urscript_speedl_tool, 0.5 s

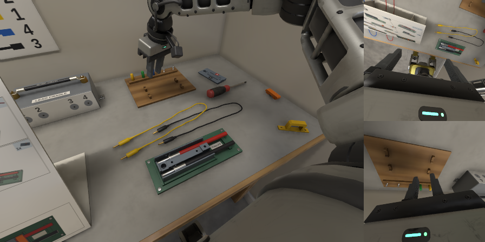R -96 274 487, -26 95 16, -62 -4 -79, 29. L -209 -21 140, 0 100 0, 86 0 51, 110. Base. Head -30 47. Camera 373, 0 73 68, 100 0 0

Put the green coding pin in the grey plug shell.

speedl(in_tool([-0.187, -0.056, 0.070, 0.32, -0.20, 0.68]), a=5) # right
rq_move(181) # right
speedl(in_tool([0.000, 0.000, 0.000, 0.00, 0.00, 0.00]), a=5) # left
rq_move(0) # left
set_base([0.000, 0.000, 0.000])
set_head([0.00, 0.00])
